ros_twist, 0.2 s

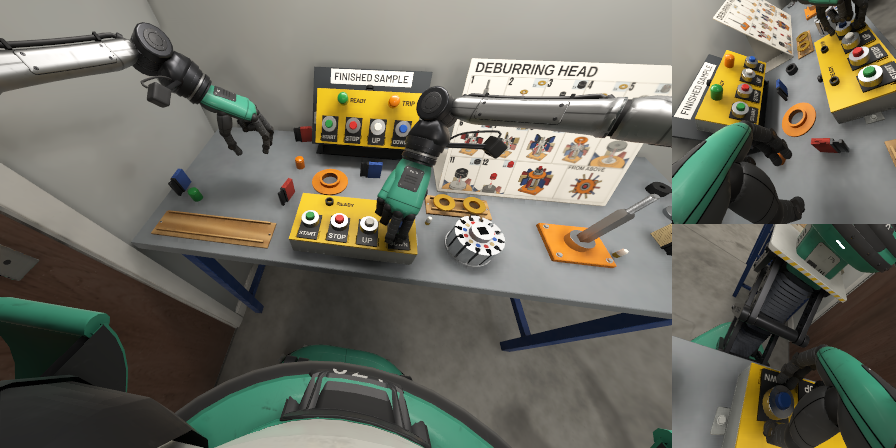R 400 -75 74, 0 1 -100, -95 32 1, 45, tips 15 17 124, 23 76 125, 6 77 125, -10 41 66, -22 39 60. L 538 283 133, -1 1 -100, -37 93 1, 46, tips 15 -16 124, 24 -77 126, 6 -77 126, -10 -40 66, -21 -39 60. Base. Head 9 49. Camera 121 12 465, 56 10 -82, 15 -99 -2

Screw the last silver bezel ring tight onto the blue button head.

right_twist: {linear: {x: -0.003, y: 0.001, z: 0.002}, angular: {x: -0.02, y: -0.01, z: 2.15}}
right_gripper: {position: 0.045}
right_thumb: {thumb_x: 0.000, thumb_y: 0.000, thumb_z: 0.000}
right_index: {index_x: 0.000, index_y: 0.000, index_z: 0.000}
right_middle: {middle_x: 0.000, middle_y: 0.000, middle_z: 0.000}
right_ring: {ring_x: 0.000, ring_y: 0.000, ring_z: 0.000}
right_little: {little_x: 0.000, little_y: 0.000, little_z: 0.000}
left_twist: {linear: {x: 0.000, y: 0.000, z: 0.000}, angular: {x: 0.00, y: 0.00, z: 0.00}}
left_gripper: {position: 0.046}
left_thumb: {thumb_x: 0.000, thumb_y: 0.000, thumb_z: 0.000}
left_index: {index_x: 0.000, index_y: 0.000, index_z: 0.000}
left_middle: {middle_x: 0.000, middle_y: 0.000, middle_z: 0.000}
left_ring: {ring_x: 0.000, ring_y: 0.000, ring_z: 0.000}
left_little: {little_x: 0.000, little_y: 0.000, little_z: 0.000}
cmd_vel: {linear: {x: 0.000, y: 0.000}, angular: {z: 0.00}}
head: {pan: 0.00, tilt: 0.00}
